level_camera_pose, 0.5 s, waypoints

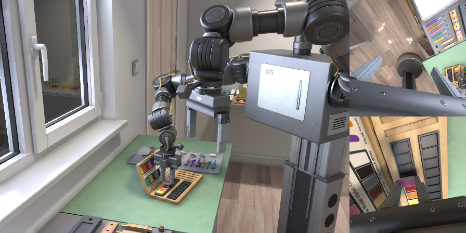R -19 704 1365, 0 100 0, 89 0 -45, 30. L 81 298 795, 0 100 0, -53 0 85, 110. Base. Camera 756, 1 29 96, 100 -2 0
R495676591500600500589500455030 L520575449500600500447500585110 B500500500

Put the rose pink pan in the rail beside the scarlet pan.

R496678591500600500589500455027
